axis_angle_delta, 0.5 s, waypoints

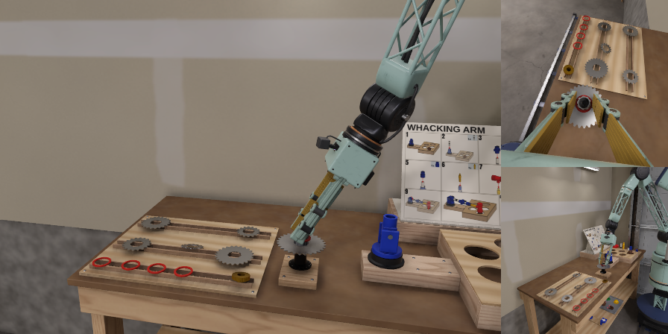R 425 567 117, -5 50 -87, 100 9 0, 42. Base. Camera -468 508 519, 94 19 -27, 20 -98 1

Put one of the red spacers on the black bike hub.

position: 0.0 0.0 -1.0; rotation: -0.09 -0.12 0.99 0.7; gripper: 5.6
base: 0.0 0.0 0.0
